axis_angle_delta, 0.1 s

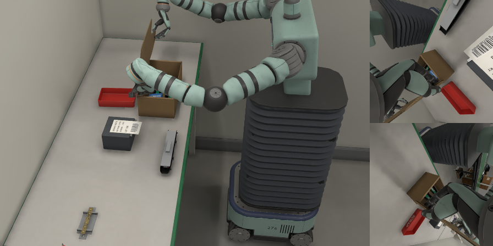R 622 -185 195, 60 42 -68, -80 41 -45, 7, tips 13 23 105, 18 42 106, 4 44 106. L 622 240 179, 60 -42 -68, 79 41 45, 6, tips 13 -25 105, 18 -42 106, 3 -45 105. Base. Camera 280 1711 1270, 8 -76 -64, -99 -11 0

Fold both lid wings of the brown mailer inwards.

right position: -1.1 0.1 -0.3; rotation: 0.63 0.66 0.41 0.2; gripper: 0.0; thumb: 0.1 1.7 -0.5; index: -0.1 -0.7 -0.4; middle: 0.0 -0.2 -0.3
left position: -0.9 -0.2 -0.3; rotation: -0.33 0.50 -0.80 0.1; gripper: 0.0; thumb: 0.2 -2.3 -0.8; index: -0.1 1.0 -0.5; middle: 0.1 0.3 -0.3
base: 0.0 0.0 0.0
